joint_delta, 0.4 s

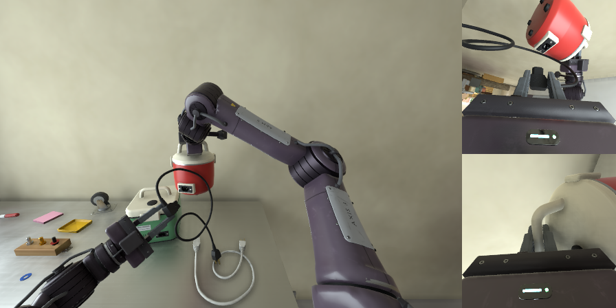R joints 137 49 -100 87 -84 -30 55, 638 -378 402, 81 -43 -39, -34 18 -92, 14. L joints 54 13 -53 90 -19 22 -4, 517 -210 249, 5 -95 31, 46 30 84, 31. Torso joints 599. Camera 123 -69 511, 68 -69 -24, -71 -70 0

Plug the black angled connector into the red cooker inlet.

R500499502499498501501487 L419456524514566474580469 T501
